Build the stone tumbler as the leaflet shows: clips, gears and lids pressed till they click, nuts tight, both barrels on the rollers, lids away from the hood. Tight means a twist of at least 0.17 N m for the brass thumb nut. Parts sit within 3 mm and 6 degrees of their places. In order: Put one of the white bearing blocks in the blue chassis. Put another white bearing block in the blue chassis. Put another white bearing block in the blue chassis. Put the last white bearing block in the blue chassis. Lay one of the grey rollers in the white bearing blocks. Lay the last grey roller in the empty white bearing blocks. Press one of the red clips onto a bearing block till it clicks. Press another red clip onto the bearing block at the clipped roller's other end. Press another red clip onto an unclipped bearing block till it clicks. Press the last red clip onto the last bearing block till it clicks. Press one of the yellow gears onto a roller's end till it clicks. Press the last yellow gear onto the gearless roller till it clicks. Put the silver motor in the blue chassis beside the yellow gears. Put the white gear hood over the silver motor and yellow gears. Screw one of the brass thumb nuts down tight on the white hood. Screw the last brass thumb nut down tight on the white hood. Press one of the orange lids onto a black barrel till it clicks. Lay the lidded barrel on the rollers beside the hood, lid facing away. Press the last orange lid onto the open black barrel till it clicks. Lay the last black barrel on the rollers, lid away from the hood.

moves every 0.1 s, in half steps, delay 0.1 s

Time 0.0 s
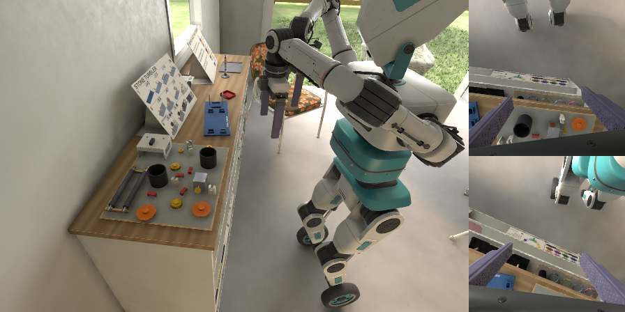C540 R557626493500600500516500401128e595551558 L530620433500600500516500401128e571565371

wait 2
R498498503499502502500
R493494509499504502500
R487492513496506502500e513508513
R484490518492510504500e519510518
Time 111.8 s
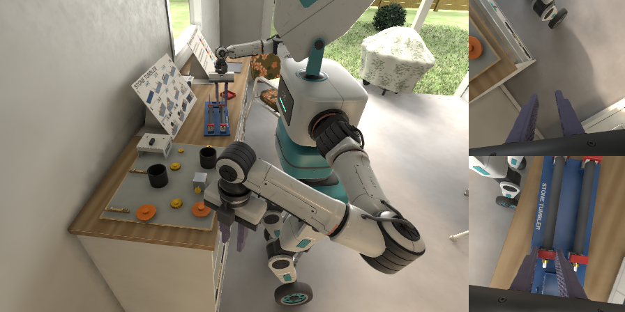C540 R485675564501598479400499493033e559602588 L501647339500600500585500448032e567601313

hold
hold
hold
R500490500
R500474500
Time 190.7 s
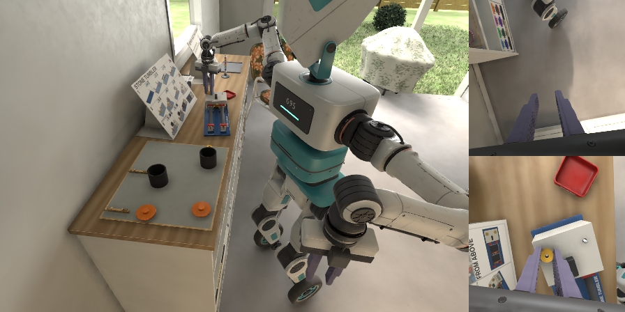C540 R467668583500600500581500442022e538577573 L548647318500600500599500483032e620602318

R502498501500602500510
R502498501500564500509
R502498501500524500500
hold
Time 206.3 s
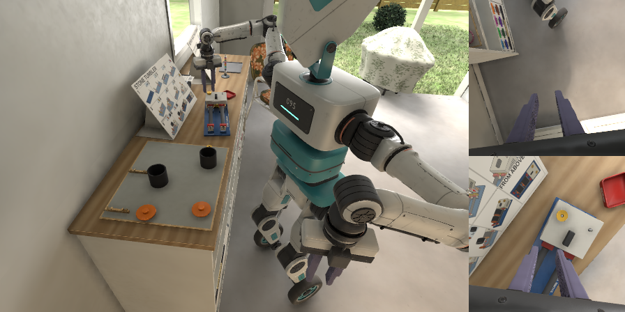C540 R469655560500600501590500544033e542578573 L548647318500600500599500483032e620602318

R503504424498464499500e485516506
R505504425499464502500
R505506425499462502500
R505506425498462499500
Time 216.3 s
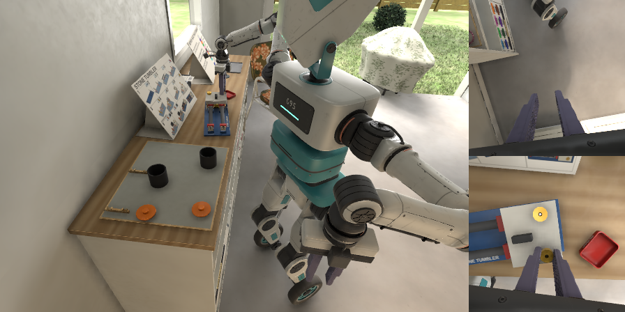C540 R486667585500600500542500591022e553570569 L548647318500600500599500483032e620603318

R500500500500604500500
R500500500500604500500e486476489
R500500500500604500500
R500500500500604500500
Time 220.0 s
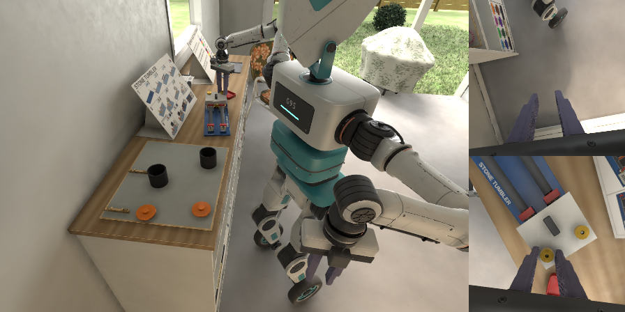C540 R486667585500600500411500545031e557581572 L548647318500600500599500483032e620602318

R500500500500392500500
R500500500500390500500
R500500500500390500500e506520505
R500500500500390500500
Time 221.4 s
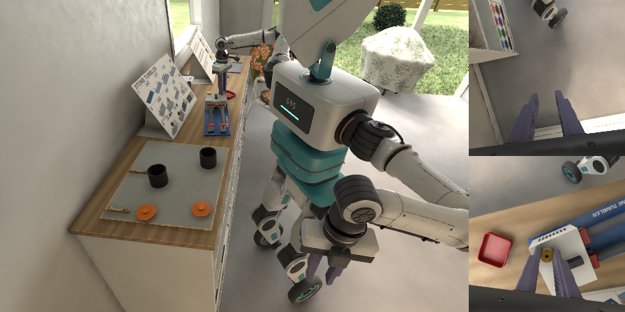C540 R486667585500600500452500412022e559587574 L548647318500600500599500483032e620602318

R500500500500594500500e500488497
R500500500500610500500
R500500500500610500500e497488498
R500500500500610500500
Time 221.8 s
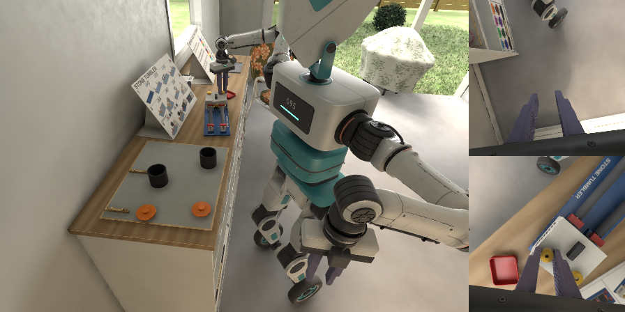C540 R486667585500600500408500460022e558584573 L548647318500600500599500483032e620602318

R500500500500608500500
R500500500501608498500e495484496
R500500500501610498500
R500500500500610500500
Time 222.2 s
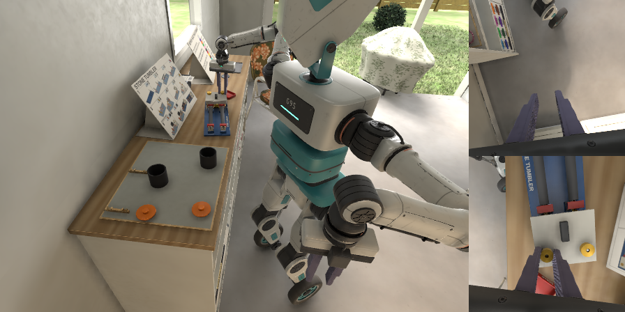C540 R486667585500600500409500541022e557581572 L548647318500600500599500483032e620602318

R500500500500610500500
R500500500500610500500e492480494
R500500500500610500500
R500500500500610500500e492480494
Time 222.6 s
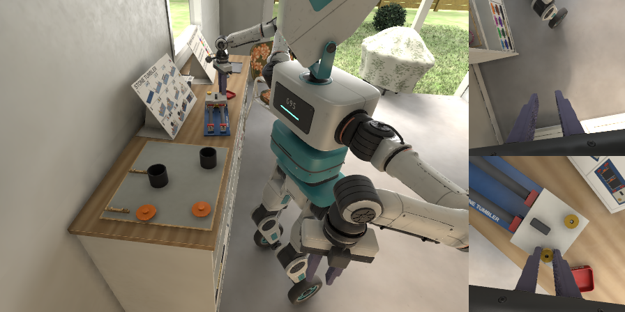C540 R486667585500600500469500595022e556575571 L548647318500600500599500483032e620603318

R500500500500610500500
R500500500500610500500
R500500500500610500500e487476490
R500500500500608500500
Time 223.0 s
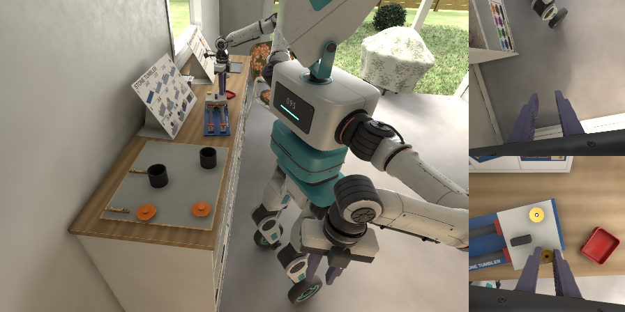C540 R486667585500600500550500587022e553570569 L548647318500600500599500483032e620602318

R500500500500608500500
R500500500500610500500e481474488
R500500500500610500500
R500500500500610500500
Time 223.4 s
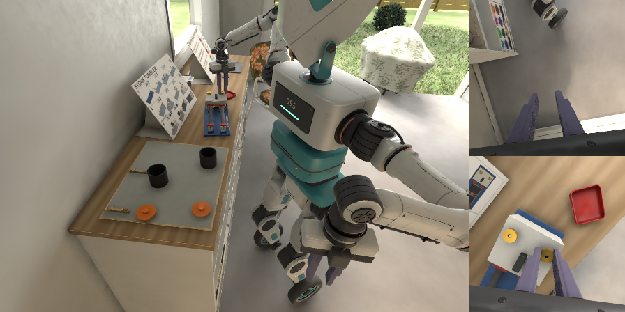C540 R486668585500600500598500522022e549564566 L548647318500600500599500483032e620602318

R500500500500610500500
R500500500500610500500e475472483
R500500500500610500500
R500500500500608500500
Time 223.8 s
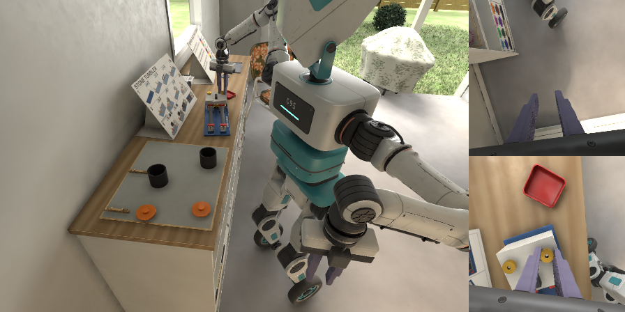C540 R486668585500600500581500442022e543557562 L548647318500600500599500483032e620602318

R500500500500602500510
R500500500500564500509e484488488
R500500500500522500500
hold
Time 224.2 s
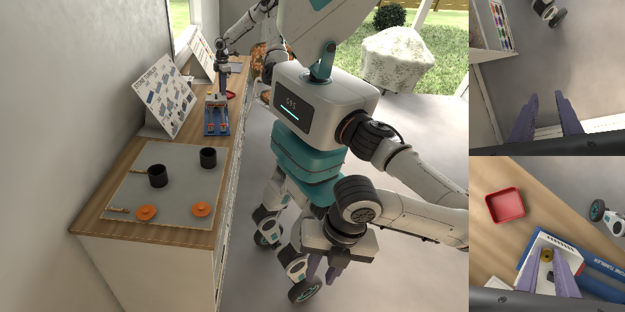C540 R486668585500600500535500406022e539554559 L548647318500600500599500483032e620603318

hold
hold
hold
hold
R500500500500454500500
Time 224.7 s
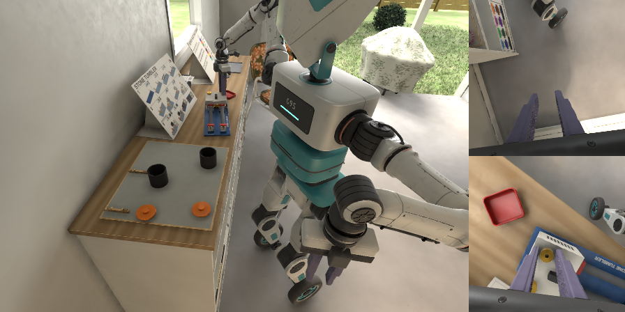C540 R486668585500600500535500406031e540554559 L548647318500600500599500483032e620603318

R500500500500408500500
R500500500500392500500
R500500500500390500500e532532525
R500500500500390500500
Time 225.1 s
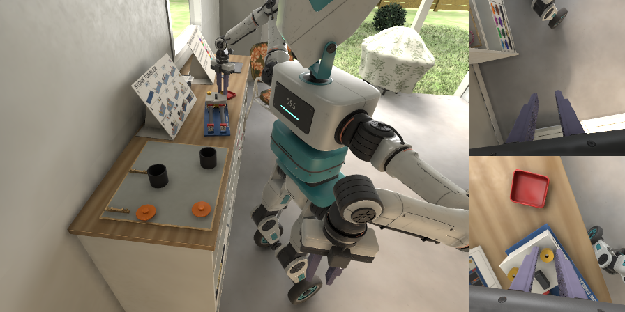C540 R486667584500600500590500456031e546560564 L548647318500600500599500483032e620602318

R502500501500392500500
R502500501500392500500
R500500500500390500500e521534516
R498500499500390500500
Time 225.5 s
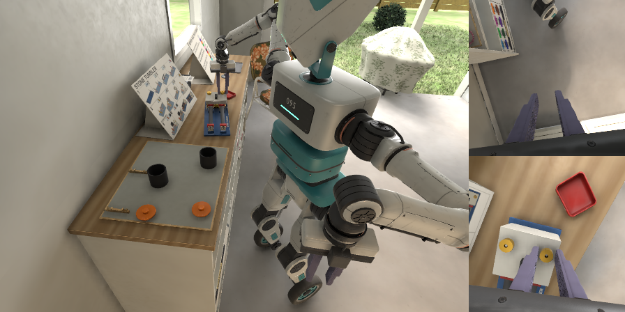C540 R486667585500600500593500537031e551566567 L548647318500600500599500483032e620602318

R498500499500390500500
R500500500500390500500
R500500500500390500500e516530512
R500500500500392500500
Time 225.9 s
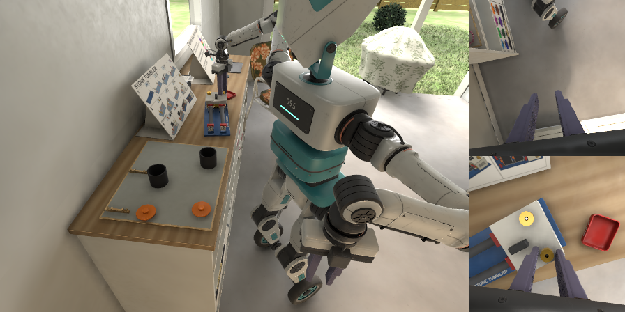C540 R486667585500600500535500594031e554573570 L548647318500600500599500483032e620602318

R500500500500392500500
R500500500500390500500
R500500500500390500500e511526509
R500502500500390500500
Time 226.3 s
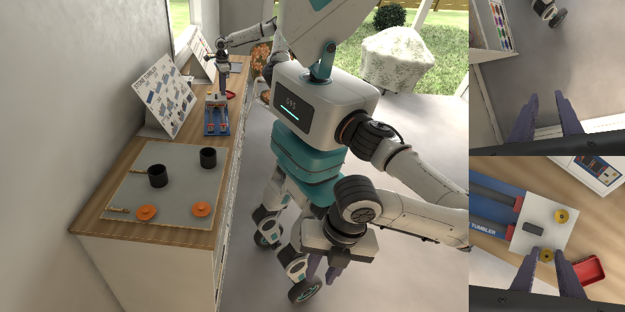C540 R486667585500600500454500589031e556578572 L548647318500600500599500483032e620602318

R500502500500390500500
R500500500500390500500
R501498498500390500500e506522505
R500500500500392500500
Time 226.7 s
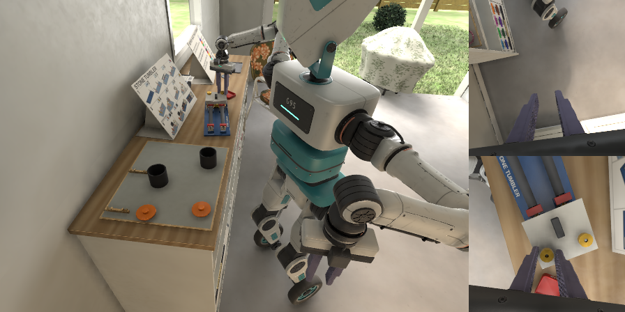C540 R486667585500600500403500525031e558582573 L548647318500600500599500483032e620602318

R500500500500392500500
R500500500501390498500e502516504
R500500500501390498500
R500500500498390499500
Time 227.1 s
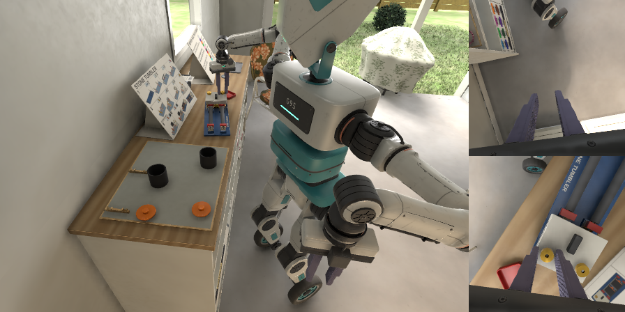C540 R486667584500600500416500446031e559586574 L548647318500600500599500483032e620602318

R500500500498398499469e502518504
R500500500500436500500
hold
R500500500500496500500
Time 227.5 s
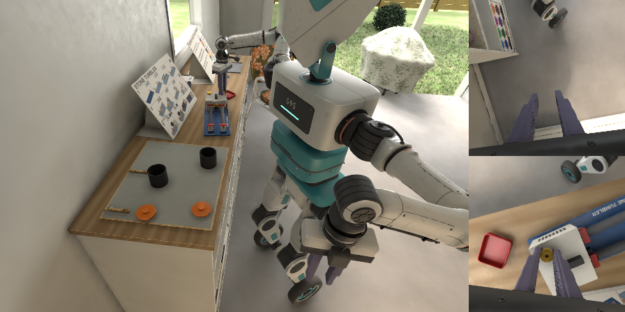C540 R486667585500600500452500412022e559588574 L548647318500600500599500483032e620602318

hold
hold
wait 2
R500500500500548500500
R500500500500594500500
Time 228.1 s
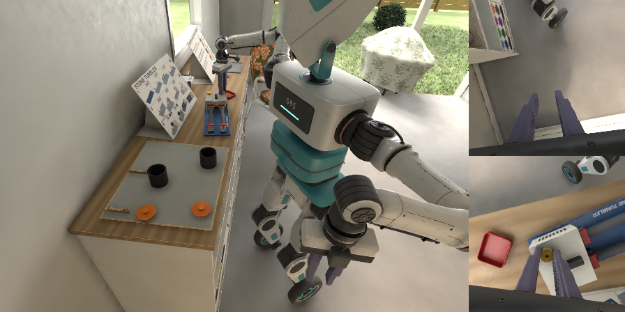C540 R486667585500600500448500414022e559587574 L548647318500600500599500483032e620602318

R500500500500608500500e497486498
R500500500500608500500
R500500500500610500500
R500500500500610500500e495486496
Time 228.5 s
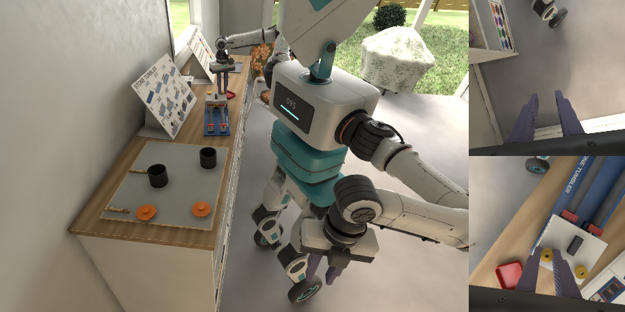C540 R486667585500600500402500479022e558583573 L548647318500600500599500483032e620602318

R500500500500610500500
R500500500500610500500
R500500500500610500500e495484496
R500500500500610500500
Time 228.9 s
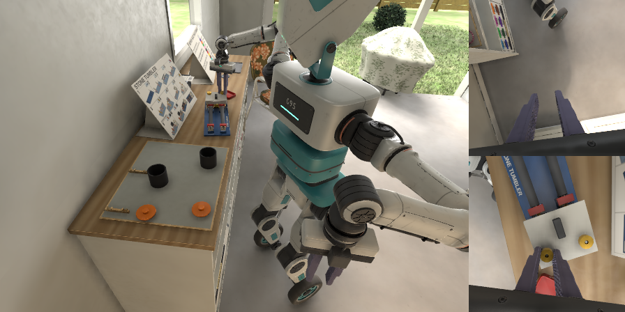C540 R486667585500600500419500559022e557580572 L548647318500600500599500483032e620602318

R500500500500610500500
R500500500500610500500
R500500500500610500500e492482494
R500500500500608500500
